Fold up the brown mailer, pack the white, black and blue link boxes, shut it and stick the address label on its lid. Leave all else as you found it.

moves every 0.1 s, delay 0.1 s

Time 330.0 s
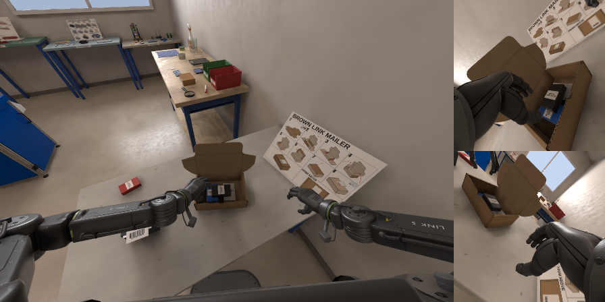C548 R563638312488597521452476584044t513511605i518567605m503568605r490568602l477570592e628554249 L477640324518594529451534420039t512486604i517435605m504434605r489434602l477432592e389588268

hold
hold
hold
hold
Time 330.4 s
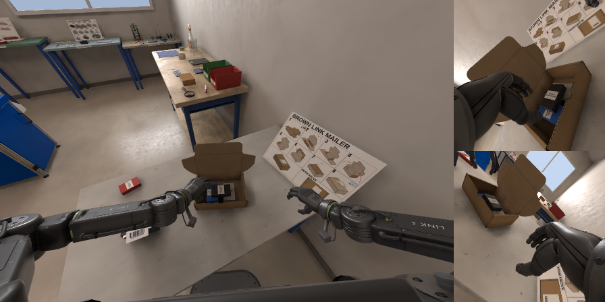C548 R563638312488597521452476584044t513511605i518567605m503568605r490568602l477570592e628554249 L477640324518594529451534420039t512486604i517435605m504434605r489434602l477432592e389588268

L500499499
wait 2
R482486508504500504500 L516514515494509504500t500499500i500501500r500502500l500502500
R464472518507501507500 L533529530488517509500t501494500i500504500m500502500r500504500l500504500
R450461527510501510500 L543544541482521514500t500497500m500504500
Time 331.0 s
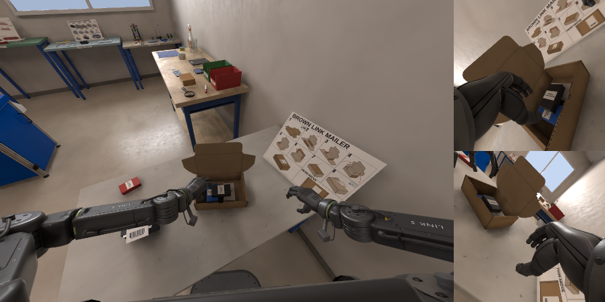C547 R562637312487597522452475584044t513511605i517567605m503568605r490568602l477570592e628555250 L478641325517594528449533420039t512486604i517435605m504434605r489434602l477433592e389588269

R446459530510501511500 L540548541481519516500t500496500m500502500e567475574
R446458529511501512500 L526539529486512512500t500501500m500502500e554480552
R445457527511501512500 L512525515t500501500
R444456526511501512500 L502515504
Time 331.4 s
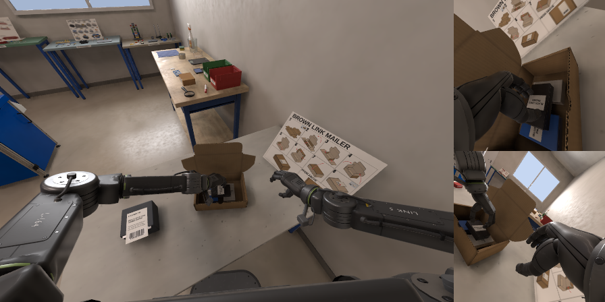C548 R543623322475591534458459581044t513511605i517567605m503568605r490568602l477570592e626563255 L491658337505600504429506430032t513483604i517438605m504437605r489438602l477436592e408582291

R443456527511501511500 L499511499
R443457528512500511500 L498510498
R445459531511501512500t500501500m500499500r500499500
R445464536508502512500e462534548 Lt501502501
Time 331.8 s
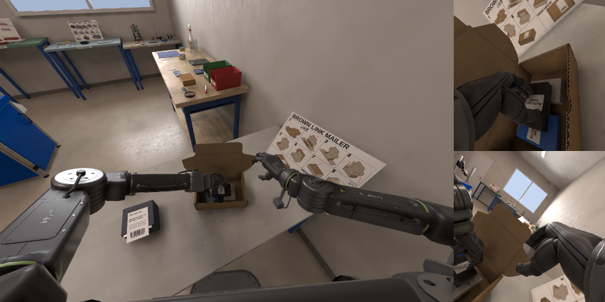C547 R524608333464582545464444575044t513511605i517567605m503568605r490568602l477570592e620575268 L491660339504600503428505430031t512482603i517438605m504438605r489438602l477436592e412582295

R446470541504504511500t500502500i500498500m500498500r500498500l500498500e454530552
R450485549495508508500t500504500m500499500r500498500e448523555 Lt501502502
R456501553487511506500t500502500m500498500r500498500l500498500e445516551 Lt501502502
R470512544486510503500m500499500r500496500l500496500
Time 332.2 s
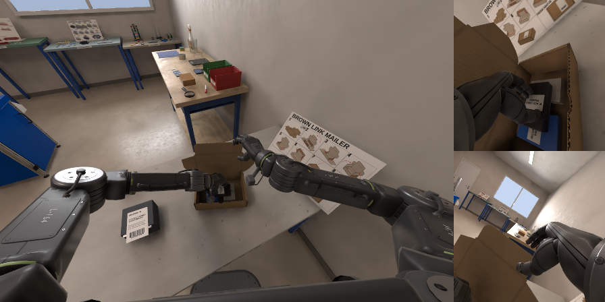C547 R507599347458577548475439576040t513514605i517566605m503566605r490566602l477568592e606585284 L491659339503600503428504430032t512482604i517438605m504438605r489438602l477436592e412582295

R483517530t500506499i500497500m500498500r500494500l500494500
R494520518t500504500i500495500m500496500r500496500l500496500 Lt501503501
R499520512t500504500m500495500r500497500l500497500
R500515507t500499500i500500501m501500500
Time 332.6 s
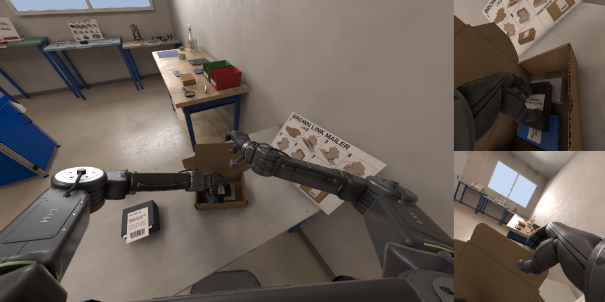C547 R501605357459581543482447583032t513518604i517562605m503563605r490561602l477563592e595589293 L491659339503600503428504430031t513482604i517438605m504438605r489438602l477436592e412582295

R500509504t500505499i500498500m500499500 Lt500504501
Rt500501500m500499500
Rt500503500
Rt500506499i500496499m500497499 Lt501504502
